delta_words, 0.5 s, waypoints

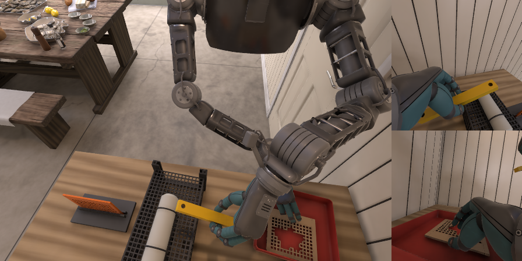R 319 687 180, 42 72 -55, -24 -50 -83, 27, tips 15 25 125, 23 67 126, 6 68 125, -10 40 66. L 44 456 110, -55 83 12, 16 -4 99, 19, tips 14 -31 124, 24 -64 125, 6 -64 125, -11 -42 57. Base. Camera 728, -1 79 61, 100 1 0

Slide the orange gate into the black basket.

R left 19 up 54 away 22 tipaway 1 close 1t500500500i500500500m500501500r500500499 L right 0 close 15t501494499i499503499m501504499r500500500 B500500500
